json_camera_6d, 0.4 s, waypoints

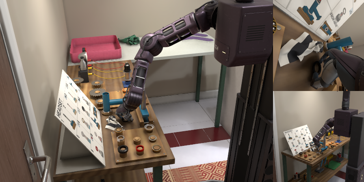R -54 145 1364, 24 70 67, -82 -23 53, 20, tips 14 16 91, 14 60 92, 5 38 53, -8 34 48, -18 34 43. Base. Camera 1557, -4 -89 -46
{"arm": {"position": [-0.054, 0.145, 1.364], "rotation": [-0.525, 0.678, -0.515, -0.816, -0.228, 0.532], "gripper": 0.020, "thumb": [0.014, 0.016, 0.091], "index": [0.014, 0.060, 0.092], "middle": [0.005, 0.038, 0.053], "ring": [-0.008, 0.034, 0.048], "little": [-0.018, 0.034, 0.043]}, "base": [0.000, 0.000, 0.000]}

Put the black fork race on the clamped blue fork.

{"arm": {"position": [-0.055, 0.136, 1.359], "rotation": [-0.525, 0.678, -0.515, -0.816, -0.229, 0.531], "gripper": 0.005, "thumb": [0.014, 0.023, 0.089], "index": [0.015, 0.051, 0.089], "middle": [0.005, 0.038, 0.053], "ring": [-0.009, 0.035, 0.047], "little": [-0.018, 0.035, 0.042]}, "base": [0.000, 0.000, 0.000]}
